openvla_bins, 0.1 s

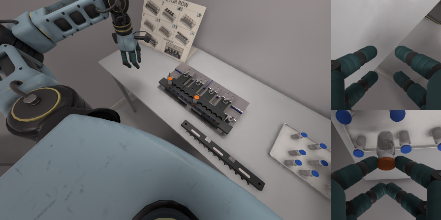R 681 170 374, 35 10 93, -68 -66 33, 16, tips 18 -15 130, 19 17 130, -19 6 127, -19 -6 127. L -141 -216 502, 0 44 90, -7 90 -44, 20, tips 19 18 131, 19 -18 131, -19 -18 131, -19 18 131. Base. Camera 551, 0 -44 -90

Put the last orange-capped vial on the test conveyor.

107 119 130 130 119 110 2 128 128 128 128 128 128 128 128 128 128 128 128 128 128 128 128 128 128 45 128 128 128 128 128 128 128 128 128 128 128 128 128 128 128
